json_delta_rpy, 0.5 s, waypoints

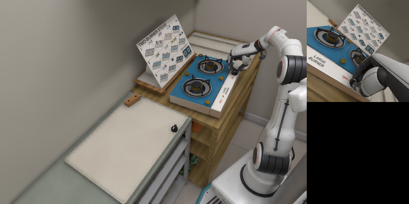R 543 -368 98, 8 -2 -100, 93 36 7, 7, tips 20 52 176, 34 79 177, 9 82 178, -15 61 79, -31 59 72. Base. Camera -77 595 942, 60 -36 -71, -58 -81 -8

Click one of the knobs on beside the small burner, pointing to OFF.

{"arm": {"position": {"x": -0.9, "y": 0.4, "z": -19.8}, "rotation": {"roll": 0.2, "pitch": 0.3, "yaw": 0.0}, "grip": 0.00, "thumb": {"thumb_x": 4.8, "thumb_y": 30.9, "thumb_z": -12.0}, "index": {"index_x": -3.3, "index_y": -14.0, "index_z": -5.2}, "middle": {"middle_x": -1.2, "middle_y": -16.5, "middle_z": -7.6}, "ring": {"ring_x": 0.0, "ring_y": -0.3, "ring_z": 0.1}, "little": {"little_x": 0.8, "little_y": 0.0, "little_z": 0.2}}, "base": {"forward": 0.0, "left": -0.1, "turn_left": 0.0}}
